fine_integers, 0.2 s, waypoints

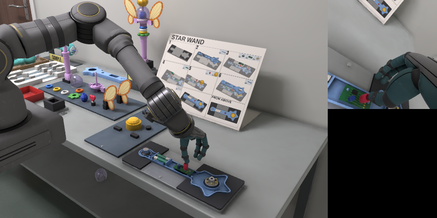R 383 -355 48, -1 0 -100, 96 -27 -1, 24, tips 12 20 105, 20 57 106, 5 58 106. Base. Camera -223 -732 527, 71 56 -43, 62 -79 0
38264,-35485,4786,-25017,-18903,190,2448,1178,2033,10451,1965,5706,10578,500,5777,10553,0,0,0

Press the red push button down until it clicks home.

38193,-35424,3715,-25011,-18925,170,2258,1073,2177,10455,2009,5752,10579,496,5865,10548,0,13,0
